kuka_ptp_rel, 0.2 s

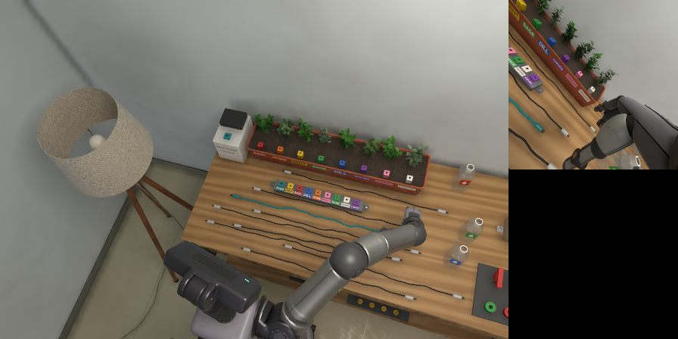R joints 138 23 -31 85 61 -30 -86, 530 -431 1012, 0 0 -100, 100 0 0, 62, tips 13 -10 103, 13 88 104, 5 39 74, -9 36 74. Torso joints 820. Base. Camera -33 -305 2460, 38 27 -89, 33 -93 -15

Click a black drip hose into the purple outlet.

GRIP(60.0)
SET_ring({ring_x 0.4, ring_y -0.9, ring_z -1.3})
